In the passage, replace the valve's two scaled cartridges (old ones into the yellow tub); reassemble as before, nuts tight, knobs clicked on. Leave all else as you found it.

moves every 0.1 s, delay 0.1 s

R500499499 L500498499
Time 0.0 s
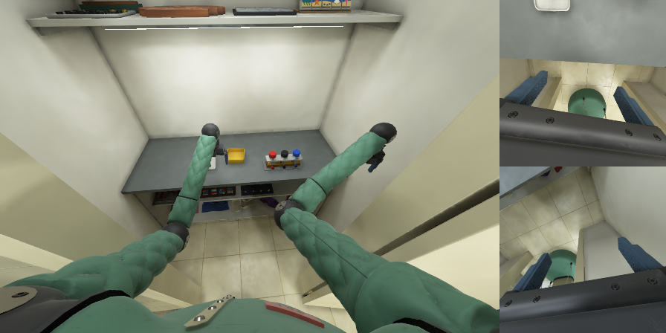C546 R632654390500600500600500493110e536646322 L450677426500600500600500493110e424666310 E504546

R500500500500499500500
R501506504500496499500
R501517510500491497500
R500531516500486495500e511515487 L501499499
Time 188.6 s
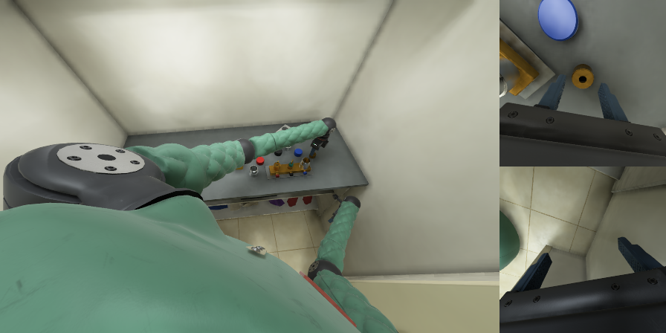C556 R641778338500600500578500562110e563676248 L601713418500600499572500570054e490640360 E534555

L499517498e515496497
hold
hold
hold
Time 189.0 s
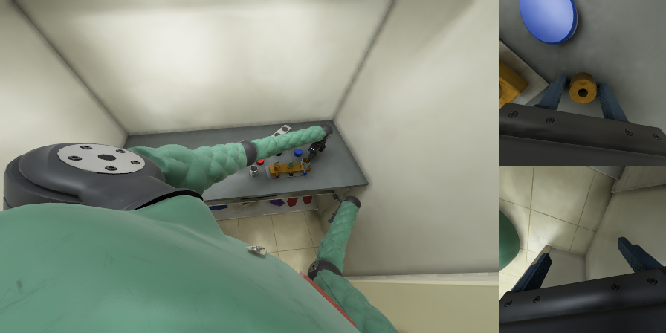C556 R640779338500600500578500562110e563676248 L601719418500600500572500570054e491640359 E534555

hold
L500499499500500500460
L500499499500500500460
L500498499500500500460
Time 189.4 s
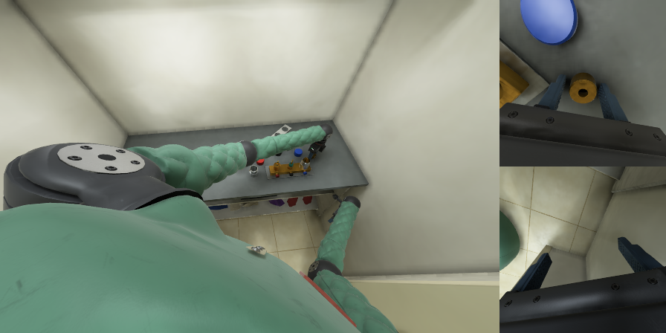C556 R641779338500600500578500562110e563676248 L601719418500600499572500570051e491640359 E534555

L499498499500500500490
L499489499500498500490
L498474498500495500490
L492461494500493500500
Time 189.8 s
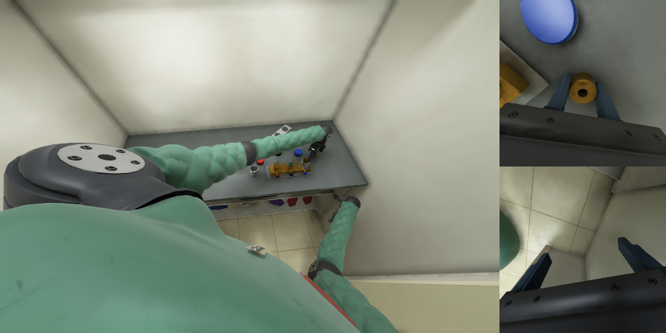C556 R640779338500600500578500562110e563676248 L601717418500600499570500571039e489640360 E534555

L483456487500493500500
L473458483500493500500
L468461479500492500500e467506504
L465466477500492500500e465507502
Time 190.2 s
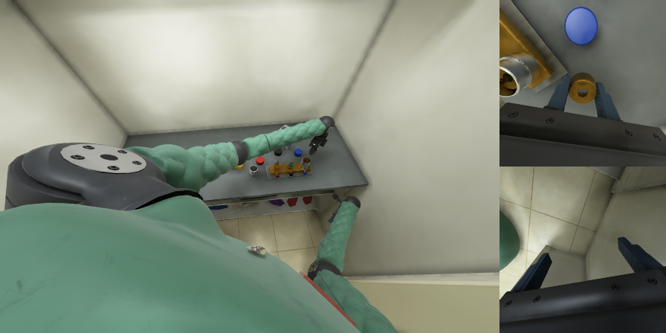C556 R640779338500600500578500562110e563675248 L593700413501600500562500578039e473643362 E534555

L464469476499492500500e467508500
L462473474499492501500e466509497
L461475472499493501500e465508495
L460480472500493501500e465509493
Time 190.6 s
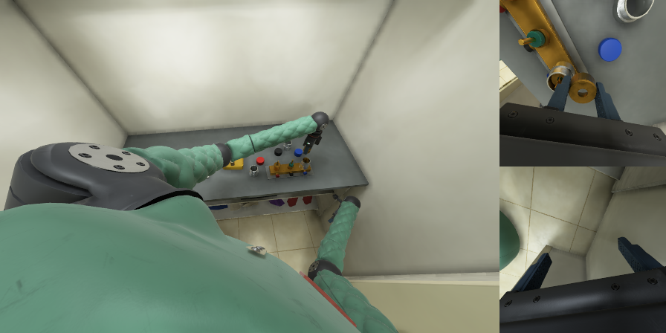C556 R641778338500600500578500562110e564675248 L577687402501600500553500585039e456647360 E534555

L459487472500492500500e465510490
L464500475499492500500e470511488
L477515483499493501500e482510487
L488525491500492501500e493510488
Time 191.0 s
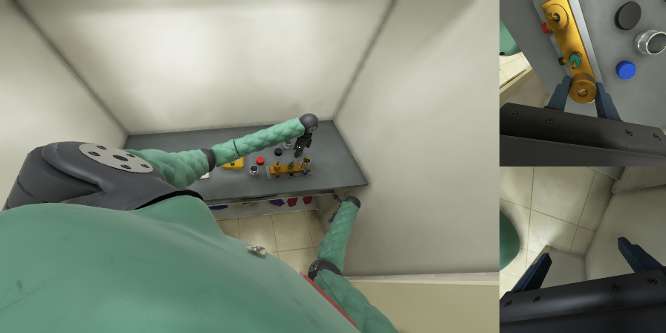C556 R641778338500600500578500562110e564675249 L562684392501600500543500590039e442652356 E534555

L496526496500492500500
L500519498500494500500
hold
hold
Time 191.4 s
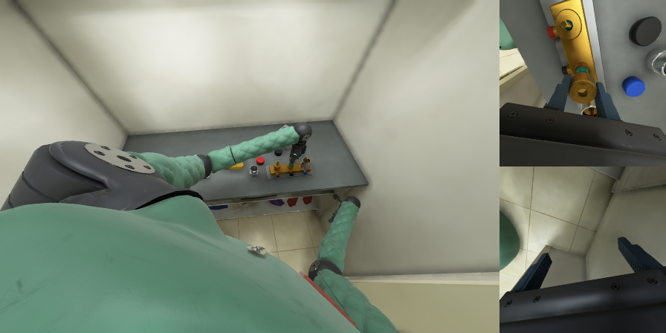C556 R641779338500600500578500562110e564675248 L560695391500600499534501594039e441655352 E534555

hold
hold
L500501498
L501505498
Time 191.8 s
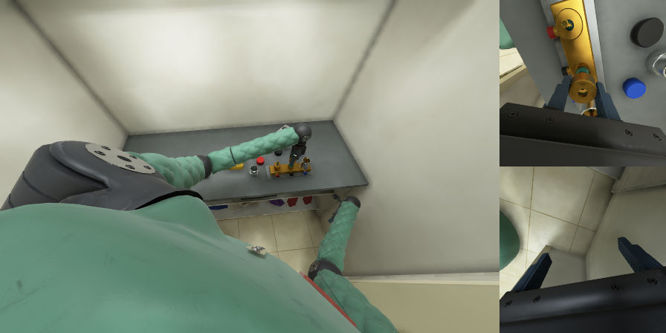C556 R641778338500600500578500562110e564675249 L560694391500600499534500594039e441655352 E534555

L501508498
L501509499
L500506499
hold
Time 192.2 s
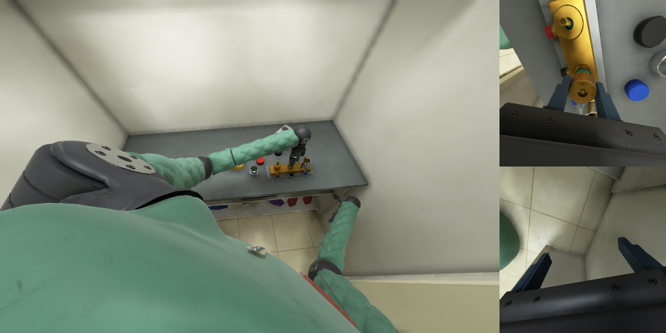C556 R641779338500600500578500562110e564675249 L560699391500600499534501594039e441656351 E534555

hold
L500502498
L500507498
L500511499
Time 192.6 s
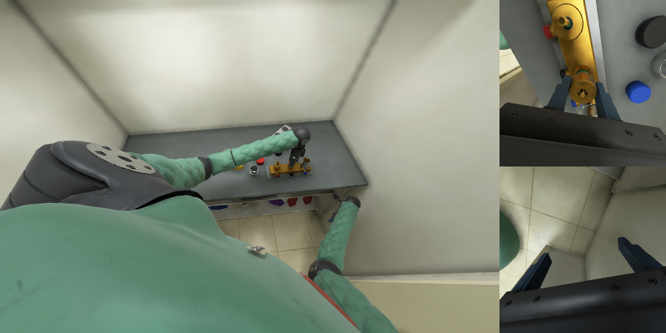C556 R641778338500600500578500562110e564675249 L560701391500600499534500594039e441657350 E534555

L500511499
L500509499
L500506499500503500500
L500502499500521500500e500489514
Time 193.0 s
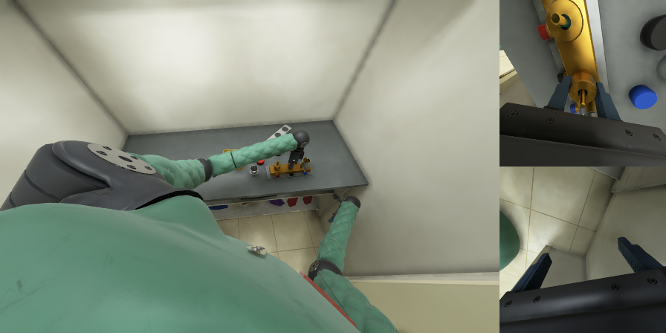C556 R641778338500600500578500562110e564675249 L560705391500600499536501593039e441657349 E534555

L500498498501541500500
L500497498500550500500
L500497498500552500500e498476526
L500497498500552500500
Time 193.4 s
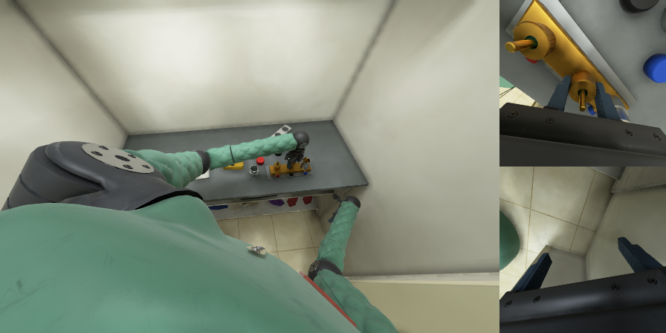C556 R641779338500600500578500562110e564675248 L560706391500600500585500552039e438649358 E534555

L500497498500553500500
L500497497500551500500
L500497497500552500500e502478521
L500497498500551500500
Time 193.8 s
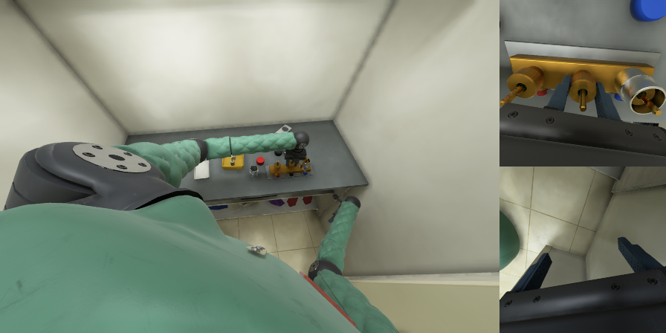C556 R641779338500600500578500562110e564675248 L560706391500600500599500487039e437642365 E534555

L500497498500552500500
L500497498500552500500
L500497498500553500500
L500497499500552500500e506480516
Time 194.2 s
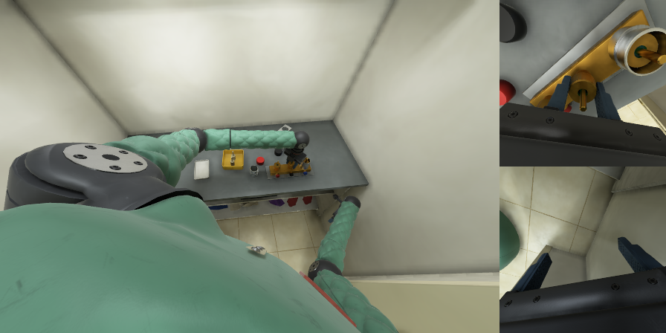C556 R641778338500600500578500562110e564675248 L560706391500600500554500416039e436631374 E534555

L499497499500552500500
L499497499500551500500
L499497499500552500500
L499497499500551500500
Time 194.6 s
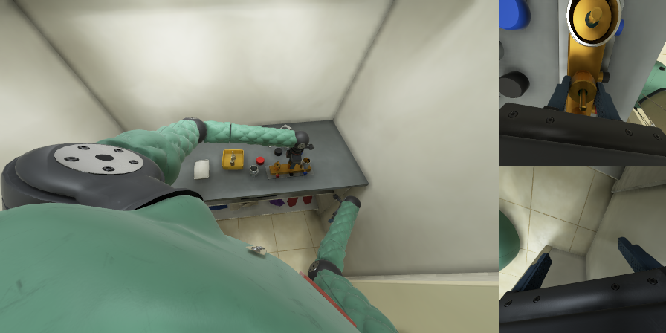C556 R641778338500600500578500562110e564675248 L560706391500600500482500402039e437623380 E534555

L499497499500552500500e508482512
L499497499500552500500
L499497499500552500500
L500497499500552500500
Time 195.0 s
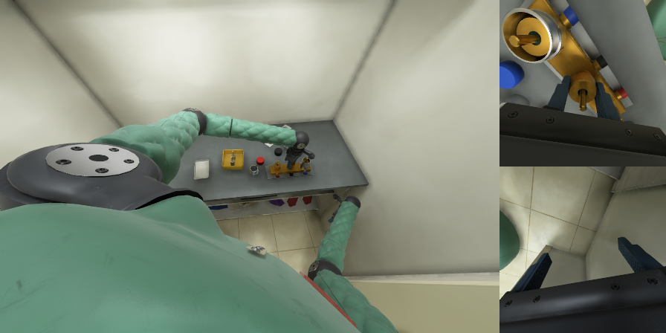C556 R641778338500600500578500562110e564675248 L560706391500600500419500442039e438616384 E534555

L500497499500552500500
L500497499500551500500e511484509
L500497499500552500500
L500497499500553500500
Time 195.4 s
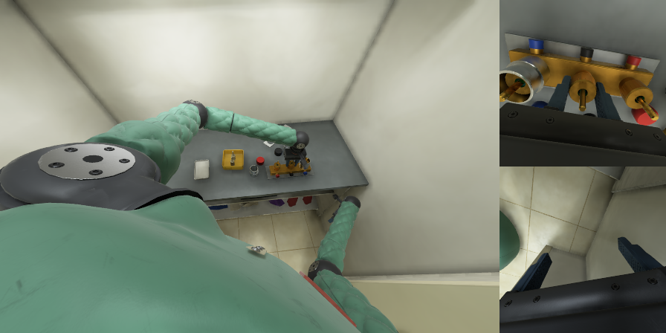C556 R641779338500600500578500562110e564675248 L560706391500600500401500514039e440609388 E534555

L500498499500549500500
L500497499500530500500
hold
hold
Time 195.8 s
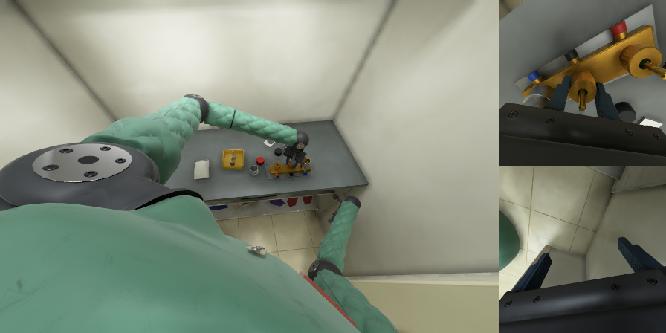C556 R641779338500600500578500562110e564675248 L560706391500600500419500558039e441606390 E534555

hold
L500498499500500500515
hold
hold
hold
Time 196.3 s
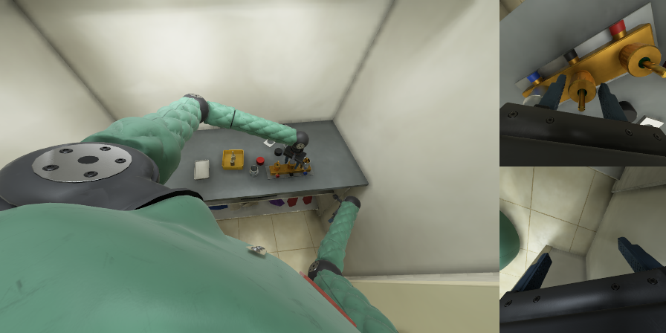C556 R641779338500600500578500562110e564675248 L560706391500600500419500558054e441606390 E534555

L501498499500488500500
L501498499501468500500
L500499498501453500500e502513494
L500499498500449500500
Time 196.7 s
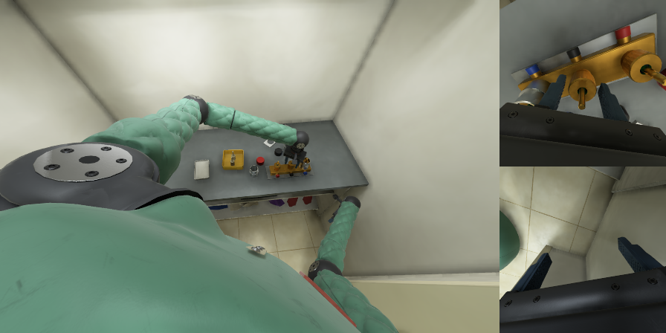C556 R641779338500600500578500562110e564675248 L560706391500600500405500531054e440609388 E534555

L500498499500448500500
L500499498500449500500
L500498498500448500500
L500498499500448500500
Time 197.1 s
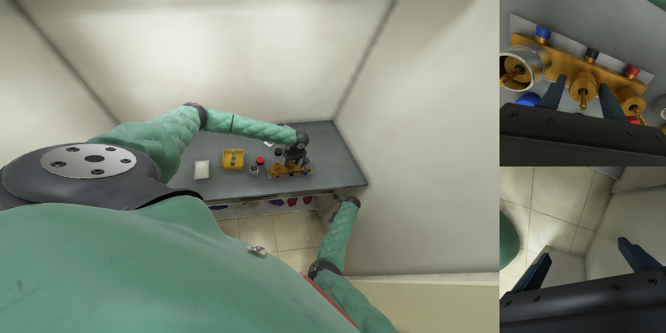C556 R641779338500600500578500562110e564675248 L560706391500600500410500456054e439616384 E534555

L500499499500448500500e503516491
L500499498500447500500
L501498499501448500500
L500499498500447501500
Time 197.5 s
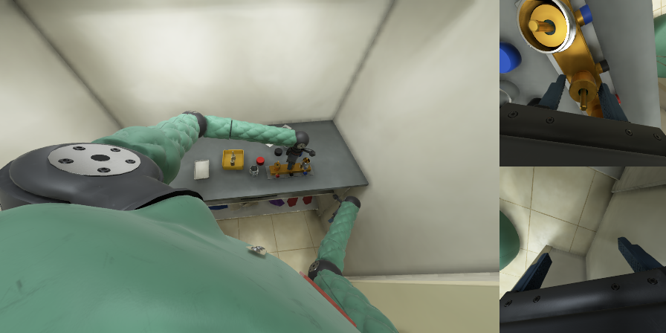C556 R641779338500600500578500562110e564675248 L560706391500600500466500406054e437623380 E534555

L500498499500447500500
L500499499500448500500e503517488
L500499498501448500500
L501498498501449500500
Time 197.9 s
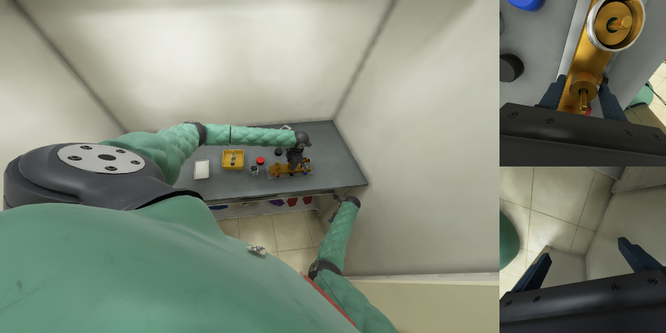C556 R641779338500600500578500562110e564675248 L560706391500600500542500409054e436630375 E534555

L500499498500449500500
L500499499500448500500e505519486
L500499499500448500500
L501498499500448500500
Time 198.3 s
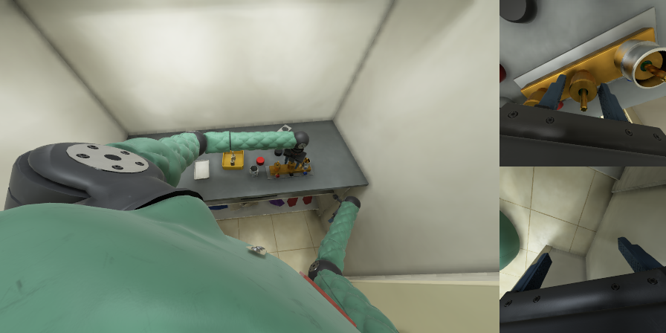C556 R641779338500600500578500562110e564675248 L560706391500600499589500455054e436637370 E534555

L500498498500447500500
L500499498501448500500e508520481
L501499498501448500500
L500498499500448501500
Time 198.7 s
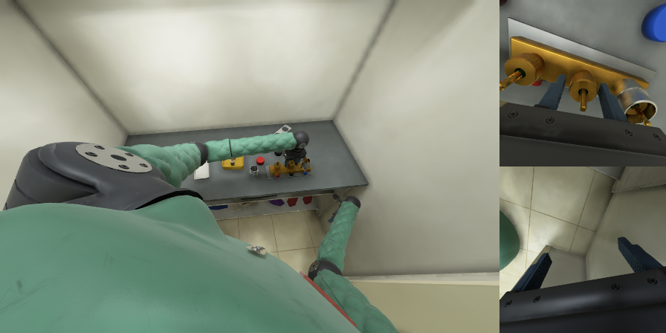C556 R641779338500600500578500562110e564675248 L560706391500600499595500531054e437646362 E534555

L500499498500448500500
L500499499501448500500e513521477
L500499499501448500500
L501498499500448500500
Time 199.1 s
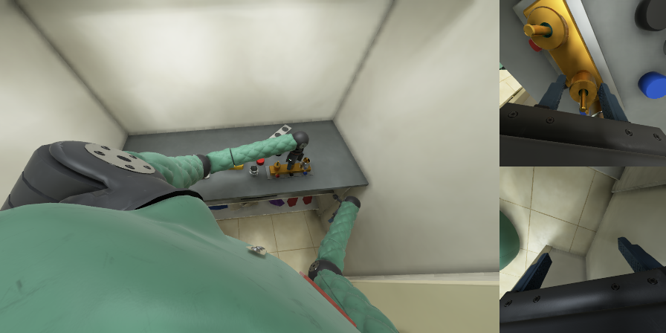C556 R641779338500600500578500562110e564675249 L560706391500600500539500592054e441658349 E534555

L500499498500459501500e515516480
L500499498501480501500
L500498500501495500500
hold
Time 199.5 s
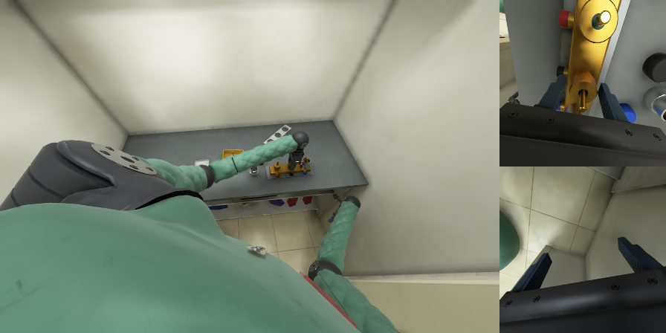C556 R641779338500600500578500562110e564675249 L560706391500600500493500600054e443662343 E534555

hold
L501498498500500500460
L501498498500500500460
L501498498500500500460
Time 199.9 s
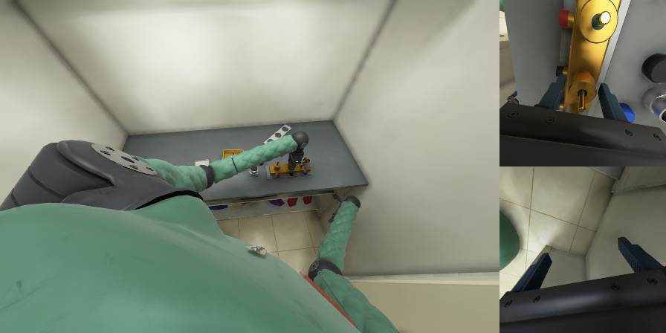C556 R641778338500600500578500562110e564675249 L560706391501600499493501600054e443662343 E534555

L500499499
hold
hold
L500498498500501500461
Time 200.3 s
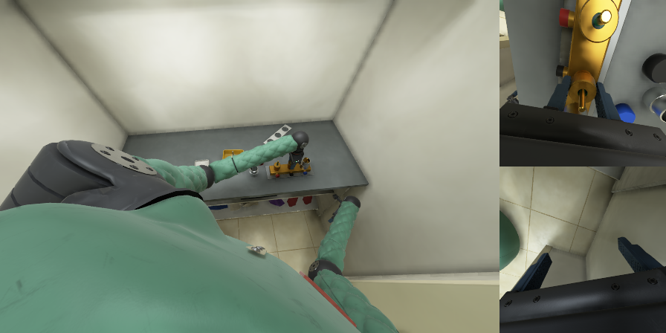C556 R641779338500600500578500562110e564675249 L560706391501600499493501600039e443662343 E534555

hold
L500498498500512500500
L500498498500532500500
L500498498500546500500e495479528
